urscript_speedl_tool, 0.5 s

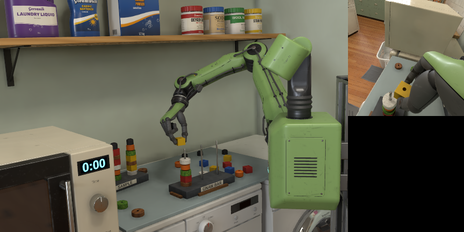R 2 309 1319, 23 92 -32, -81 0 -58, 14, tips 15 25 124, 16 65 126, 6 44 63, -10 42 56. Base. Camera 508, -1 17 99, 100 5 0

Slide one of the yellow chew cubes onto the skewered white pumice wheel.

speedl(in_tool([0.042, 0.003, 0.026, 0.03, 0.00, -0.07]), a=5)
rq_move(255)
set_thumb([0.000, 0.000, 0.000])
set_index([0.000, 0.000, 0.000])
set_middle([0.000, 0.000, 0.000])
set_ring([0.000, 0.000, 0.000])
set_base([0.000, 0.000, 0.000])
